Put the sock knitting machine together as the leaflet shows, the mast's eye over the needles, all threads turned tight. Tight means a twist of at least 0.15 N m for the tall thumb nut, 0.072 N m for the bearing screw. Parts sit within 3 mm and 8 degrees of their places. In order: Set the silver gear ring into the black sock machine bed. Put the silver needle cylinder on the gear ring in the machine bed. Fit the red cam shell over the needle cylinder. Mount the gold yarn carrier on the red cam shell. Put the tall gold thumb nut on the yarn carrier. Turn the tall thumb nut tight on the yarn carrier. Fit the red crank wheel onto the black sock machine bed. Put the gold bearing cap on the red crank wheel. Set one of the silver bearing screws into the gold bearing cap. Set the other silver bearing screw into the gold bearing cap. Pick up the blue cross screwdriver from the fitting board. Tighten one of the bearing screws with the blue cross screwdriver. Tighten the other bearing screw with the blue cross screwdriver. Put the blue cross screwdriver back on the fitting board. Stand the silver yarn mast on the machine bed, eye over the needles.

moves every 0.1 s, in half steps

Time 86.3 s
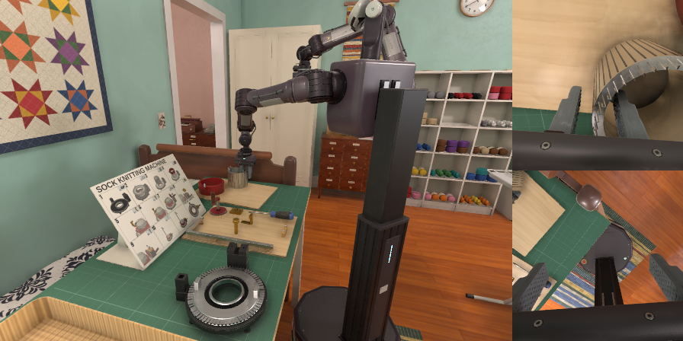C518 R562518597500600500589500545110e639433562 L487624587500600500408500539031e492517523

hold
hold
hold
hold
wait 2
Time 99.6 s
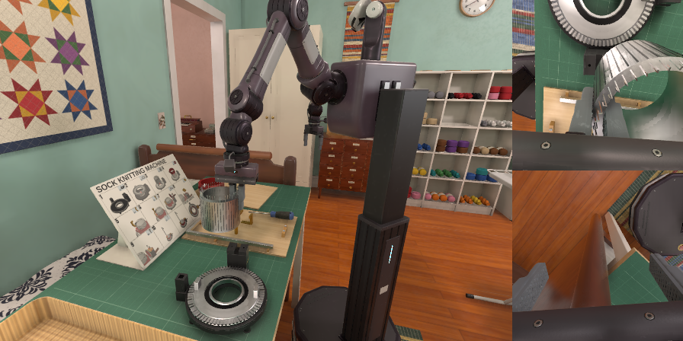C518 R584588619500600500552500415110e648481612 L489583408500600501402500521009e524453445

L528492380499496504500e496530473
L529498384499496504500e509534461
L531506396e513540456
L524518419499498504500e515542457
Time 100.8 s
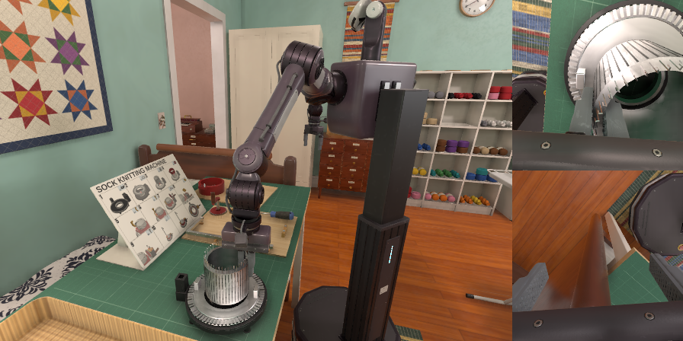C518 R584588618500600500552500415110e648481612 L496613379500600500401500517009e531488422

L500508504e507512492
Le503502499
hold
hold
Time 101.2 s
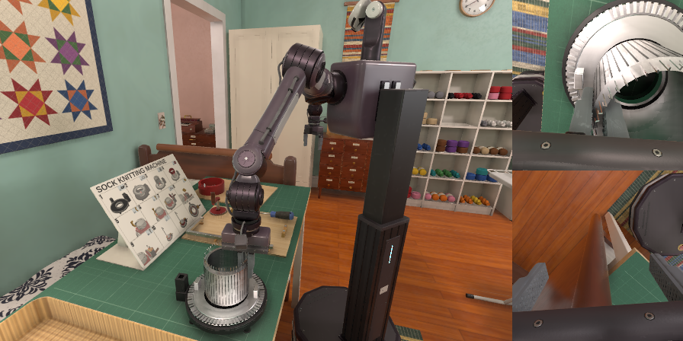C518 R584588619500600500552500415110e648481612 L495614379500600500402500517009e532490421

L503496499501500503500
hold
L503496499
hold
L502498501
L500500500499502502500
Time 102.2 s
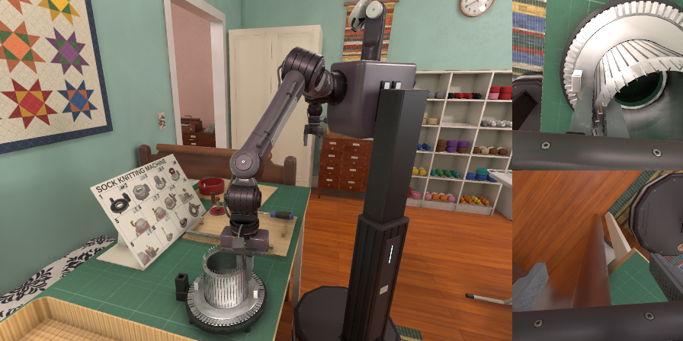C518 R584588619500600500552500415110e648481612 L495616379501600500402501518009e532492420

L502504501e504508495
L502506501500500504500e506506496
L503506499e506506496
L503506499e506508496
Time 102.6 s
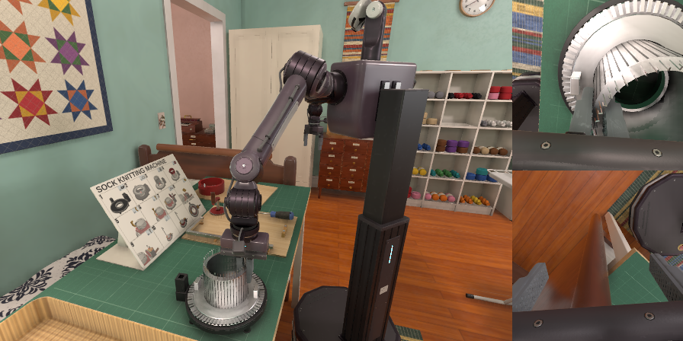C518 R584588619500600500552500415110e648481612 L495618379500600500402500518009e533495420

Le505508498
L503498499
hold
hold
L502504501500500500540
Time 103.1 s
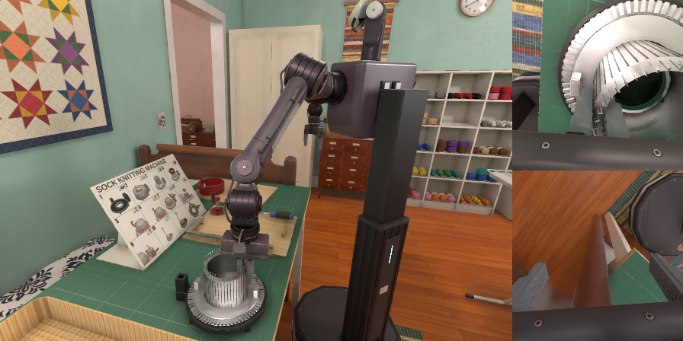C518 R584588619500600500552500415110e648481612 L495619379500600500402500518009e533495419

L502504501500500500540
L502504501500500500540
L502504501500500500540
L503504499500500500540
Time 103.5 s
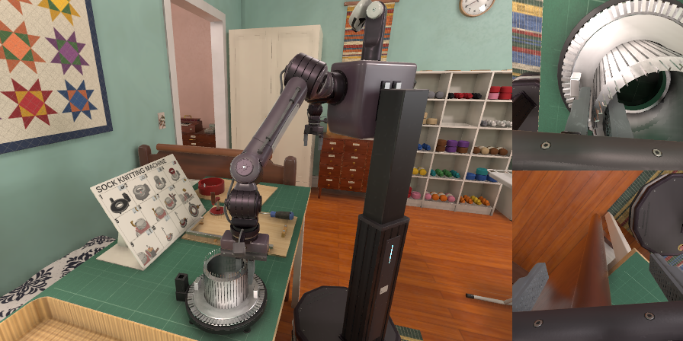C518 R584588619500600500552500415110e648481612 L495619379500600500402500518022e533496420

L503502499500500500540
L503500499500500500534
hold
hold
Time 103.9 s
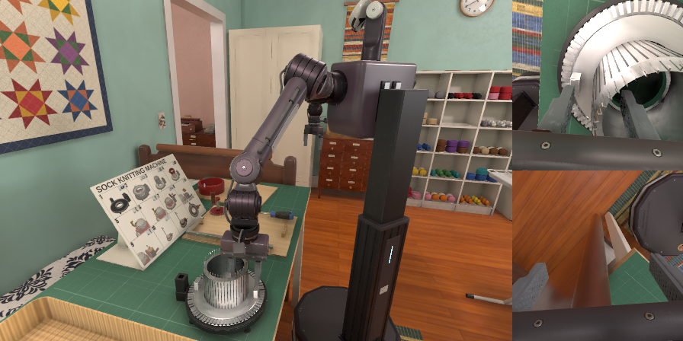C518 R584588619500600500552500415110e648481612 L495619379500600500402500518049e533496420

L503502499
hold
hold
R509500493 L503492499
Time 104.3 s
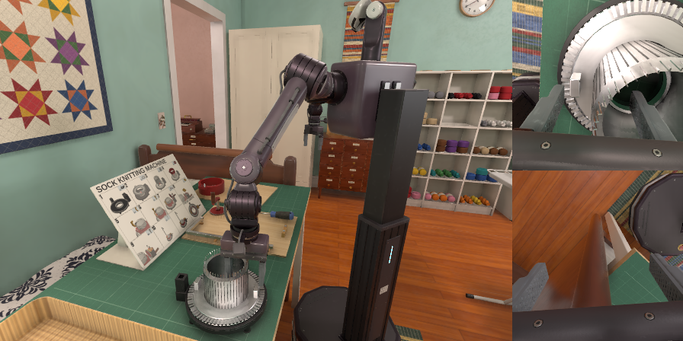C518 R584588619500600500552500415110e648481612 L495619379500600500402500518070e533496420

R524500482 L503472499
R545502468500498500500 L504448500
R569502452500494500500 L504426500
R586502440500492500500 L502422505
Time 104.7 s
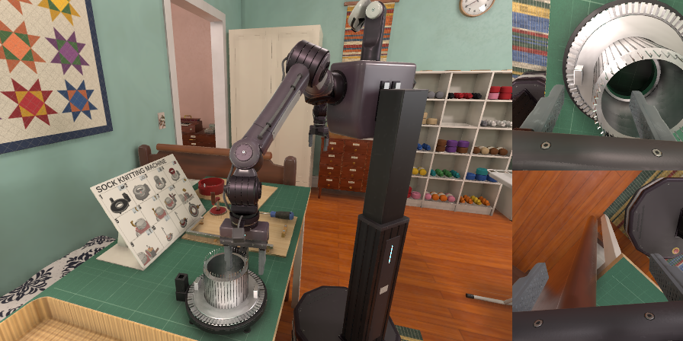C518 R593588612500600500554500416110e656480612 L495608379500600499402500518070e535486421

R594502432499492502500e587504498 L498438516502502501500e515448510
R592502431500492500500e590510495 L490460537
R583502436498492499500e583526492 L476476566500502500500
R568502447498494499500e575542491 L466490590
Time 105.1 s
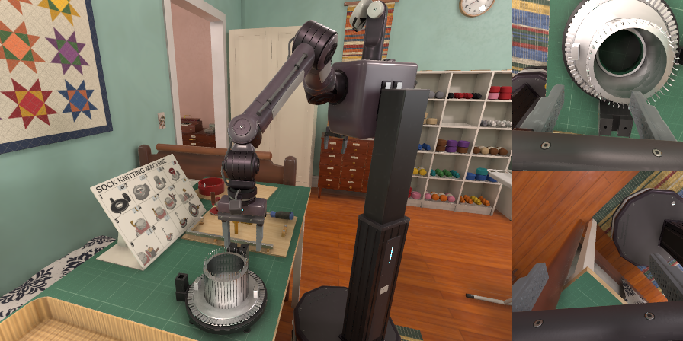C518 R613588597499600500559501419110e676483611 L492597388500600500402500520070e537477423

R548502465e555532492 L462500606500502500500e478466523
R529504481 L461504616500504500500e471470525
R514504493 L462506618
R505502498 L462508616502504501500
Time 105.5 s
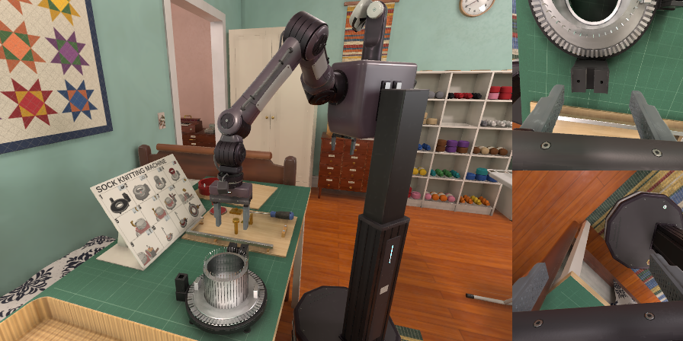C518 R620588592499600500560500420110e684488609 L483597413500600499402500521070e532472427

L461508614502504501500
L461506614500504500500
L463506614500504500500
L462506616502504501500e458522513
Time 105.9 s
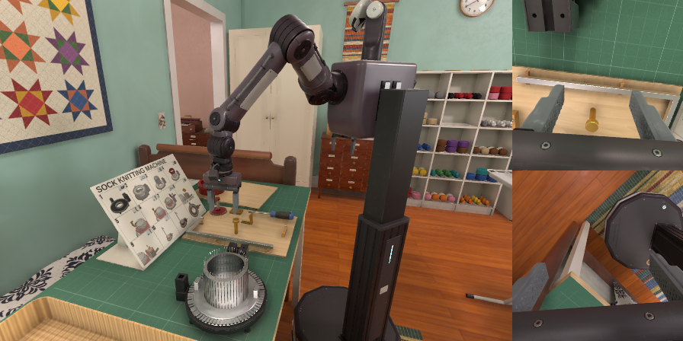C518 R620588592500600500560500420110e684488609 L474599439500600499403500525070e523474430

L461506616502506501500e455528515
L461506614e448530522
L463508614500504500500e443534529
L461508614500504500500e442540533
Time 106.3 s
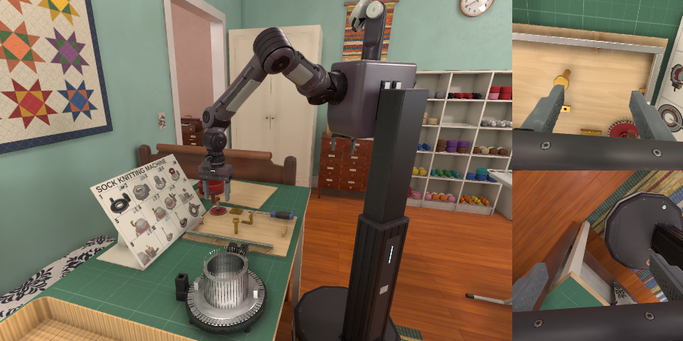C518 R620588592500600500560500420110e684488609 L465600465500600500404500528070e512481435

L461506614500506500500
L462504616
L461506614500504500500
L461506614500506500500
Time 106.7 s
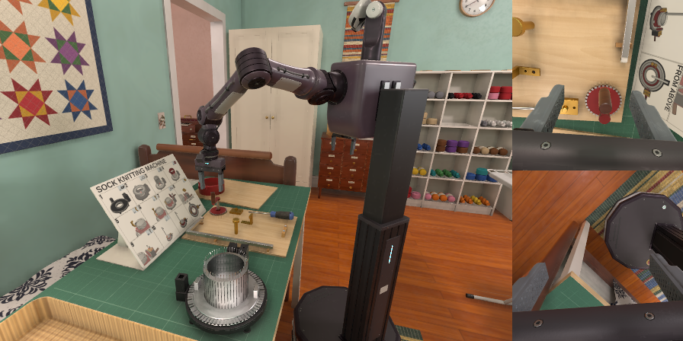C518 R620588592500600500560500420110e684488609 L455601491500600500405501531070e498492446

L462506616
L462506616501504503500
L463506614501504503500
L461506614500504500500
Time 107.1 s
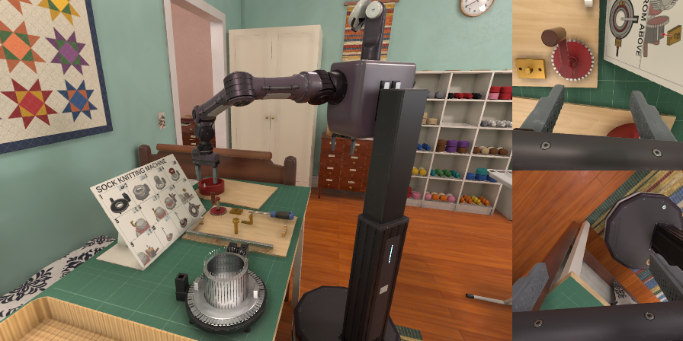C518 R620588592500600500560500420110e684488609 L446603517500600500406500534070e488506462

L461506614500504500500e473556612
L464506613499504502500e482542622
L462504612e493530633
L470510598499502502500e503522633
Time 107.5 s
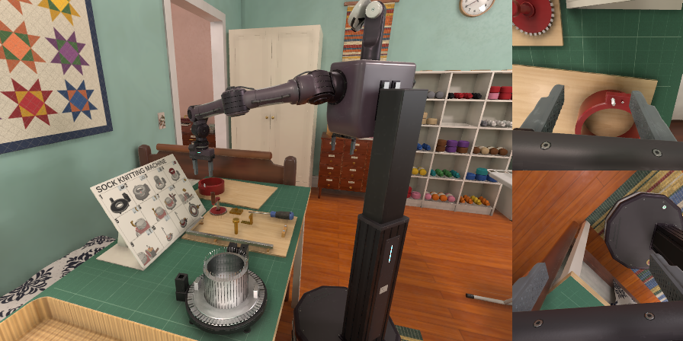C518 R620588592500600500560500420110e684488609 L437604542501600500407501537070e484517489

L476512577e513514619
L483524547501502503500e516512595
L492544520501502503500e517514567
L499554504e517520550
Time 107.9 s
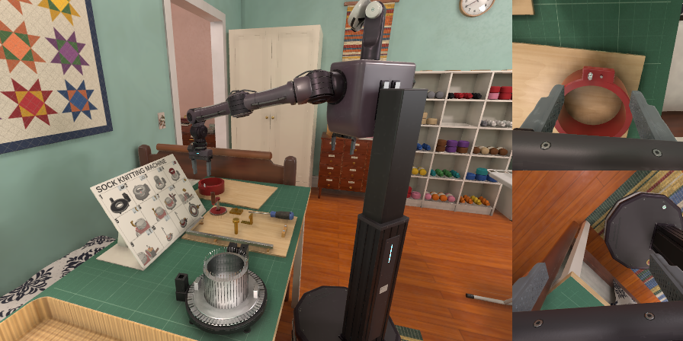C518 R620588592500600500560500420110e684488609 L433610554501600500408501538070e487520509

L501546498
L503532497
L503516497499502502500
hold
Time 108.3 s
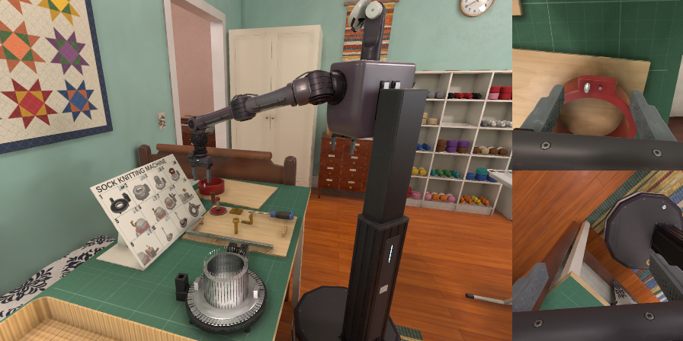C518 R620588592500600500560500420110e684488609 L433618554500600500408500539070e489524514

hold
hold
hold
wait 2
L507500498
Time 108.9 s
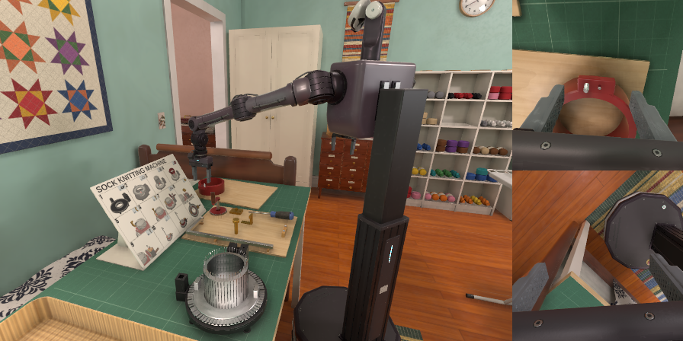C518 R620588592500600500560500420110e684488609 L432618554500600500408500539070e489524514

hold
L508498497
hold
hold
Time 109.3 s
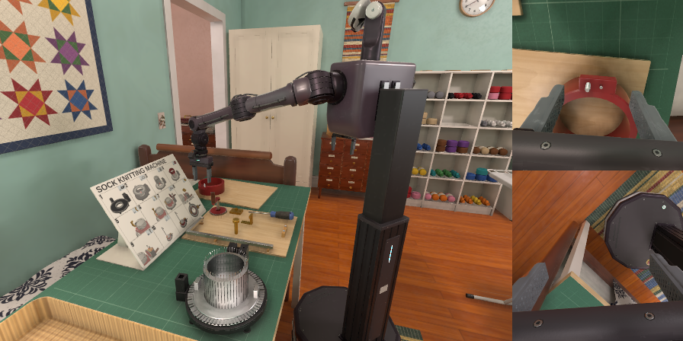C518 R620588592500600500560500420110e684488609 L433617554500600500408500539070e489524512

L504522495501500498500
L502542494501498498500
L503542497
Re497498501 L503534499e518516526
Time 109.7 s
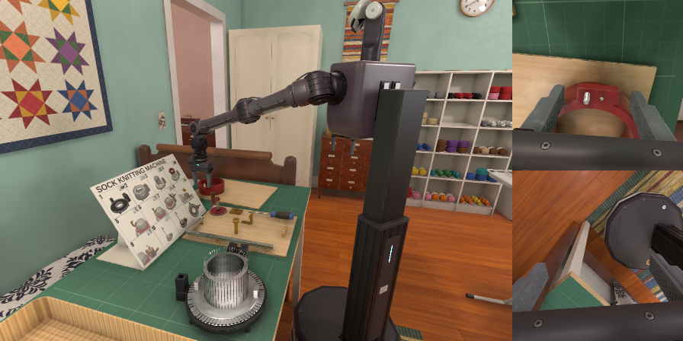C518 R620588592500600500560500420110e685489609 L433624554501600500408500538070e494528522

L501530496e515506512
L509538495e513510510
L510542491e511520504
L506522496
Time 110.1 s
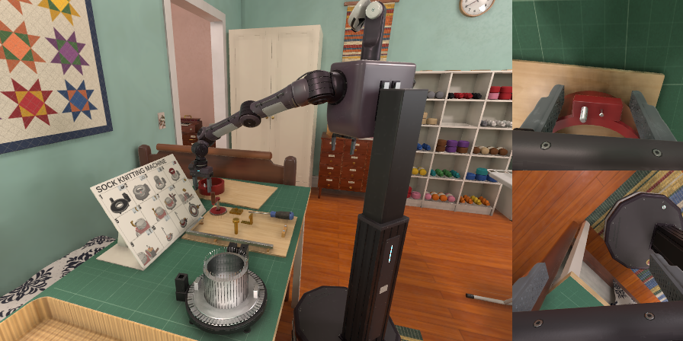C518 R620588592500600500560500420110e684488609 L433631554501600500408501538070e496531524

hold
hold
L503500497
hold
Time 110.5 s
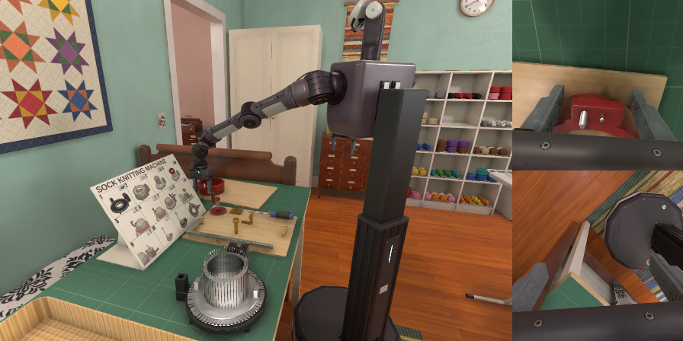C518 R620588592500600500560500420110e684488609 L433632554501600500408501538070e497532524

hold
L504500500502502501460
L504500500500502500460
L505498498500500500460
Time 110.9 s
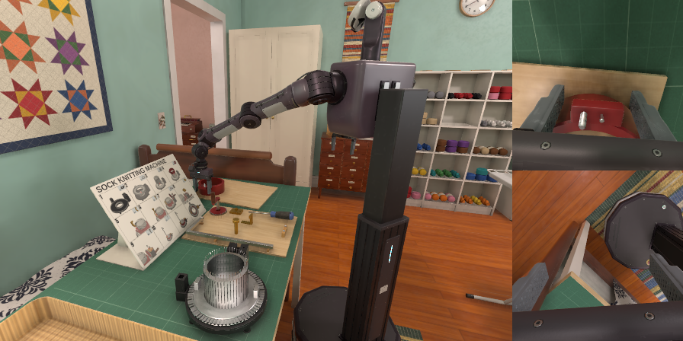C518 R620588592500600500560500420110e684488609 L433633554501600500408501539070e497532524

L505498498
hold
L505500498500500500460
L505500498500500500490
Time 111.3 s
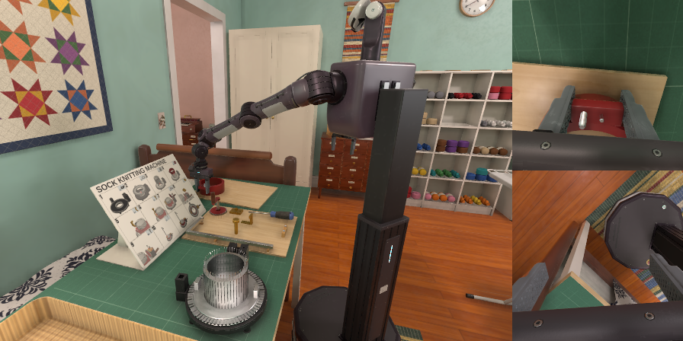C518 R620588592500600500560500420110e684488609 L433632554501600501408500539048e497532524

L505500498500500500490
L505500498500500500490
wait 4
L505484498e483474489
L505464498500502500500
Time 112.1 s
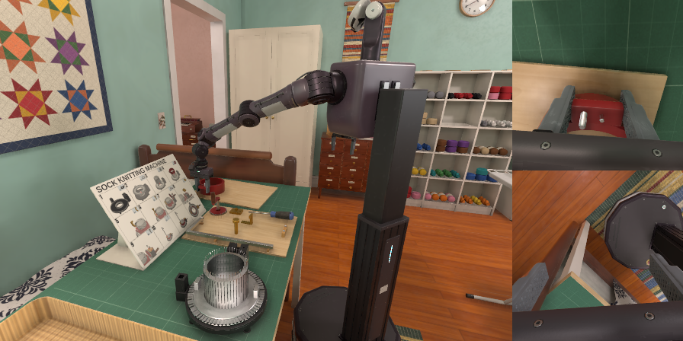C518 R620588592500600500560500420110e684488609 L433631554500600500408500539048e495530522

L508438501503516499500
L517422505503534497490
L530414516505548493490
L541414523506556491490
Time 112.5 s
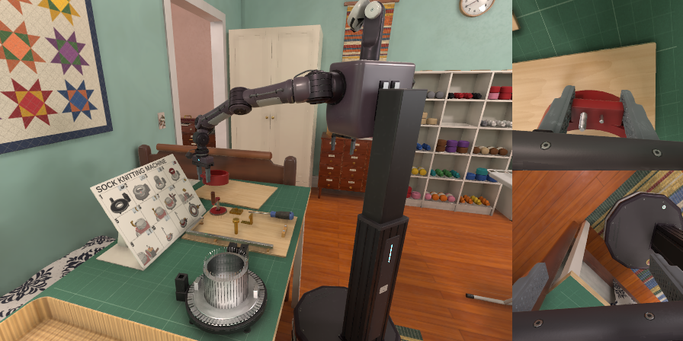C518 R619588592500600500560500420110e684488609 L436615556503600500423503564048e487516512

L545420527507560492500
L543428528510558491500
L535432520507552492500e495454496
L526434515507544494500e498456499
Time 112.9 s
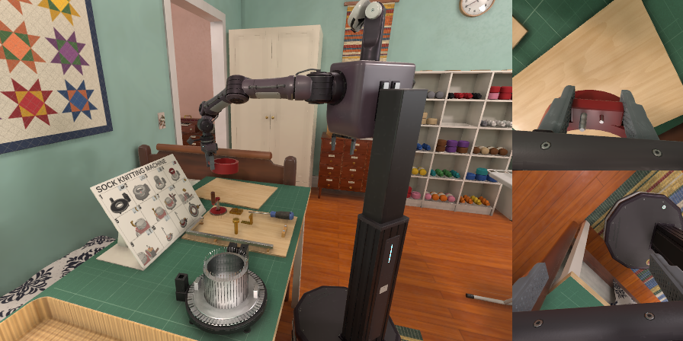C518 R620588592500600500560500420110e685488609 L444600561507600501458502591048e484505507

L519444507507530494500
L510460502504516495500
L507480498501506496500
L506490500
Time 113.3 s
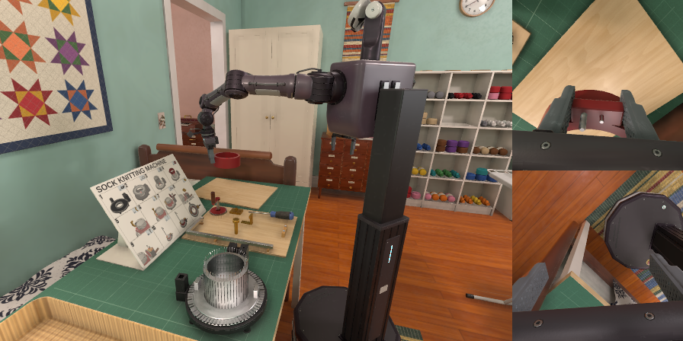C518 R620588592500600500560500420110e684488609 L445593562509600502469501595048e484501505

hold
L504496500501500496500
L505496498502500494500
hold
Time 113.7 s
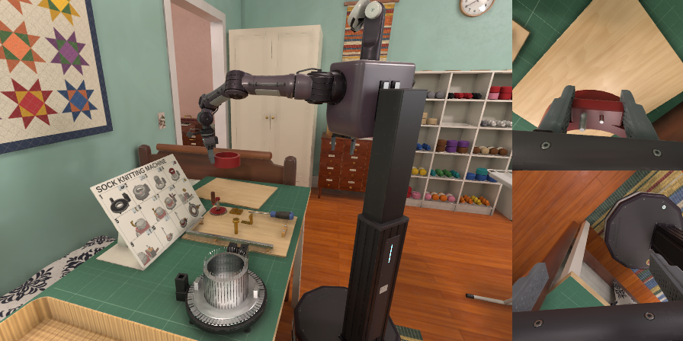C518 R620588592500600500560500420110e684488609 L445593562510599503469500595048e484501506

hold
hold
B500500505
B499501513
B499502522
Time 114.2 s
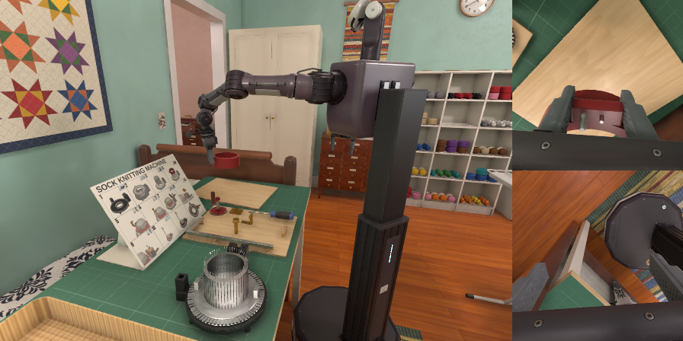C518 R618588593499600500561500421110e682488610 L444593559510599503467501594048e484501503

B498502531
B498503540
L506496496501500496500 B497503547
B497504554
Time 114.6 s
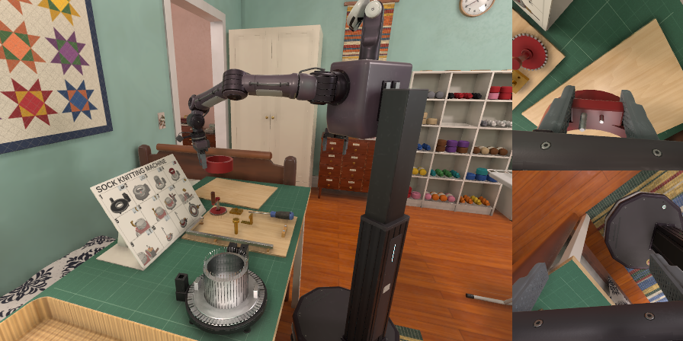C518 R606588590500600500570500429110e668488616 L437593537510599504456501590048e484501486

B497504561
B496505567
B496505571
B496505574
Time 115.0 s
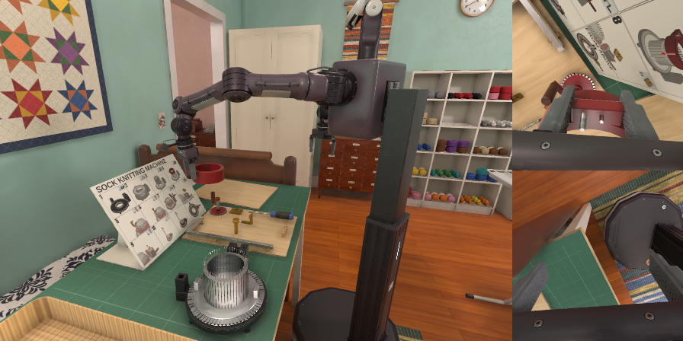C518 R587588584500600499583500444110e643488622 L433594498509599506439501579048e488501457

B495505577
B495505579
B496505579
B496506579
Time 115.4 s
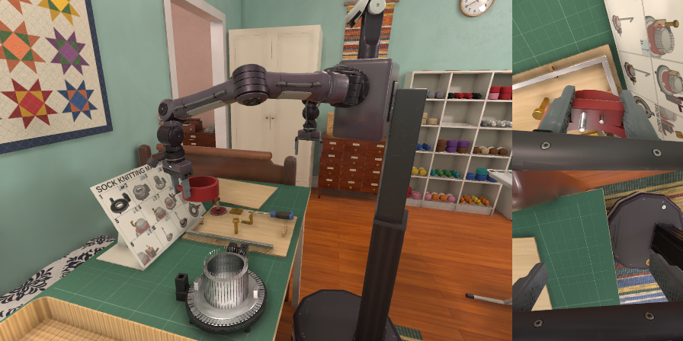C518 R567588572500600500594500466110e612488622 L437594451507599508421500562048e501501425

B495506578
B495505575
B496504571
B496504567
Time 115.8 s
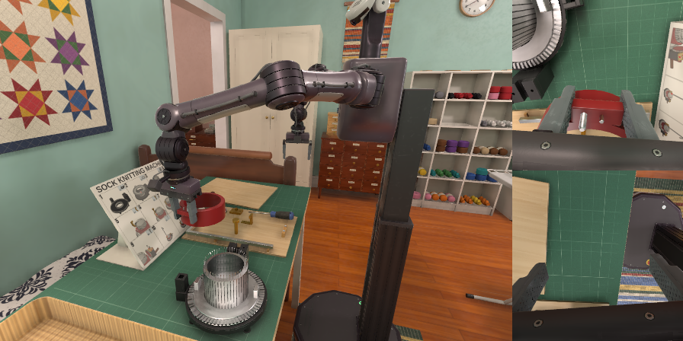C518 R550588556500600500599500489110e582488615 L453594408505599509409501542048e521501398

B497504561
B497504554
B497504547
B498503540
